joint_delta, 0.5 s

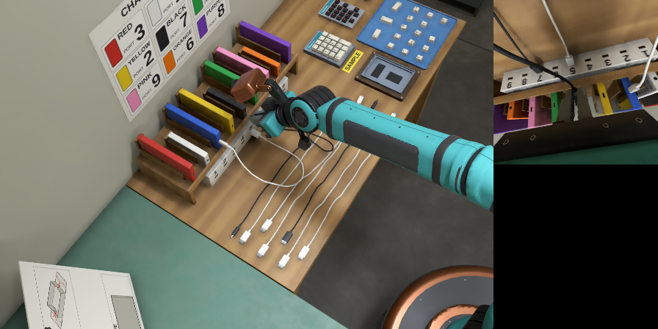R joints 13 2 110 16 24 -21, 799 -140 110, 71 -5 -71, 6 100 0, 8. Camera 380 472 1199, 30 -39 -87, -86 -51 -6

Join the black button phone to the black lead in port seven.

R500507495500500500492
